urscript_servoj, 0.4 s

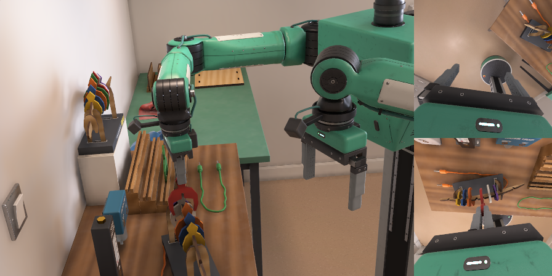R joints 92 19 -87 82 -88 94 -104, 645 -40 248, 0 0 -100, -22 -97 0, 5. L joints 114 62 -95 107 -74 102 -135, 528 349 374, 0 -1 -100, -1 -100 1, 110. Torso joints 708. Camera 1054 951 852, -40 -81 -43, -88 47 -7
servoj([1.6105, 0.3310, -1.5222, 1.4282, -1.5431, 1.6348, -1.8159]) # right
rq_move(243) # right
servoj([1.9922, 1.0846, -1.6558, 1.8633, -1.2926, 1.7772, -2.3476]) # left
rq_move(0) # left
set_torso([0.708])

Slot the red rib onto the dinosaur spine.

servoj([1.5709, 0.3337, -1.5432, 1.4325, -1.5749, 1.5969, -1.8164]) # right
rq_move(255) # right
